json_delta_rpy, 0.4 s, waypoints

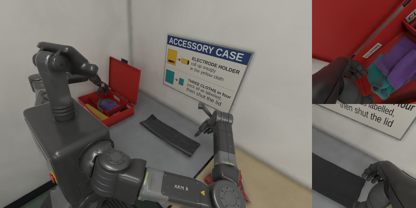R 543 -260 984, -17 39 -91, 98 11 -14, 59, tips 15 10 124, 21 84 126, 4 84 125, -13 84 122, -28 87 110. L 440 563 913, -16 26 -95, -99 -9 14, 48, tips 15 -15 124, 21 -78 125, 4 -78 125, -13 -79 122, -28 -82 110. Base. Camera -92 -469 1559, 64 54 -55, 67 -74 5

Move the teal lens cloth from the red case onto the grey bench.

{"right": {"position": {"x": -0.1, "y": 0.0, "z": 0.1}, "rotation": {"roll": 0.1, "pitch": 0.0, "yaw": 0.0}, "grip": 0.62, "thumb": {"thumb_x": 0.1, "thumb_y": -0.2, "thumb_z": 0.0}, "index": {"index_x": 0.0, "index_y": 0.1, "index_z": 0.0}, "middle": {"middle_x": 0.0, "middle_y": 0.2, "middle_z": 0.0}, "ring": {"ring_x": 0.0, "ring_y": -0.1, "ring_z": 0.0}, "little": {"little_x": 0.1, "little_y": -0.5, "little_z": 0.0}}, "left": {"position": {"x": -6.7, "y": 17.4, "z": -64.1}, "thumb": {"thumb_x": 0.1, "thumb_y": 0.3, "thumb_z": 0.0}, "index": {"index_x": -0.2, "index_y": -0.2, "index_z": 0.0}, "middle": {"middle_x": 0.0, "middle_y": 0.1, "middle_z": 0.0}, "ring": {"ring_x": 0.0, "ring_y": 0.2, "ring_z": 0.0}}}
